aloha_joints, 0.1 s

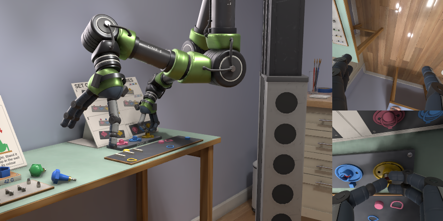R joints 51 15 56 40 -94 65, 393 -481 855, -2 12 -99, -50 -86 -10, 0, tips 0 -9 129, 12 10 132, -12 7 130. L joints 29 -8 119 -35 -111 -63, 369 447 1057, 31 18 -93, -86 47 -19, 126, tips 0 75 145, 12 -74 147, -12 -74 147. Torso joints 827. Base. Camera 68 1386 1264, 13 -98 -16, -99 -13 0
[0.505, -0.141, 2.079, -0.612, -1.939, -1.098, 1.00, 0.000, 0.075, 0.145, 0.012, -0.074, 0.147, -0.012, -0.074, 0.147, 0.891, 0.266, 0.977, 0.704, -1.637, 1.139, 0.00, 0.000, -0.009, 0.129, 0.012, 0.010, 0.132, -0.012, 0.007, 0.130, 0.827, 0.000, 0.000, 0.000]

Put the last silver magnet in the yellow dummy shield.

[0.505, -0.141, 2.079, -0.612, -1.939, -1.098, 1.00, 0.000, 0.075, 0.145, 0.012, -0.074, 0.147, -0.012, -0.074, 0.147, 0.891, 0.265, 0.977, 0.704, -1.636, 1.138, 0.00, 0.000, -0.009, 0.129, 0.012, 0.009, 0.131, -0.012, 0.007, 0.129, 0.827, 0.000, 0.000, 0.000]
